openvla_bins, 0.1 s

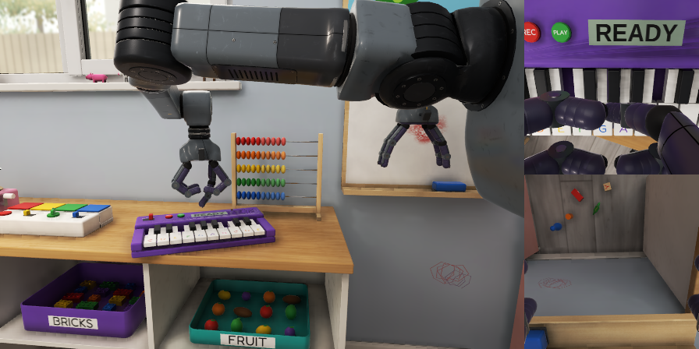R 454 -40 1002, 0 98 19, -99 -2 11, 151, tips 22 -87 176, 22 87 176, -22 87 176, -22 -87 176. L -170 76 939, 0 98 18, 97 -5 25, 0, tips 0 0 176, 22 -14 130, -22 -13 130, -22 13 130. Camera 366, 0 -98 -19

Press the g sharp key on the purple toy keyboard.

128 128 128 128 128 128 255 128 128 128 128 128 128 128 128 128 128 128 128 128 130 129 128 128 128 0 128 128 128 128 128 128 128 128 128 128 128 128
